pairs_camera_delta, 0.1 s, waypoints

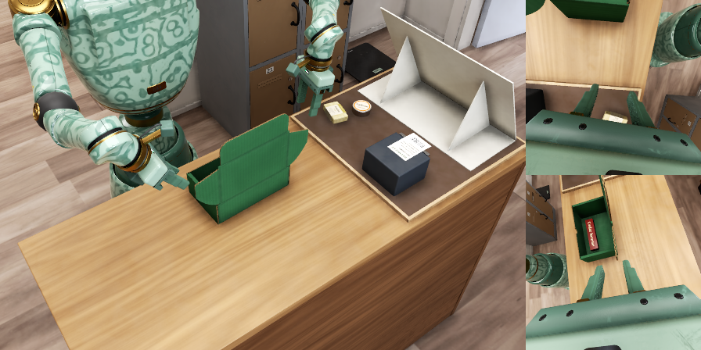R -178 5 1162, 49 32 81, 57 59 -57, 33. L 116 -184 1464, -14 73 67, -46 -64 61, 52. Base. Camera 1052, 0 -69 -72

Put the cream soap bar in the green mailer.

R: position x=+0 y=+0 z=+0 rotation rx=+0.0 ry=+0.4 rz=+0.4 | L: position x=+51 y=-29 z=+38 rotation rx=+0.1 ry=+0.1 rz=+0.5 grip=+17 | base forward=+0 left=+1 turn_left=+0.0
